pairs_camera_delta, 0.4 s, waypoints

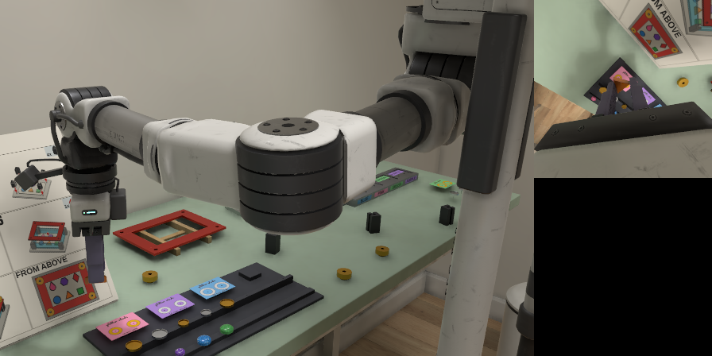R -241 128 830, -3 95 31, -22 -31 93, 24. Base. Camera 499, 3 -95 -32

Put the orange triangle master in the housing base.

position x=+75 y=-39 z=+126 rotation rx=+0.7 ry=-6.4 rz=-2.3 grip=-9 | base forward=+0 left=+0 turn_left=+0.0
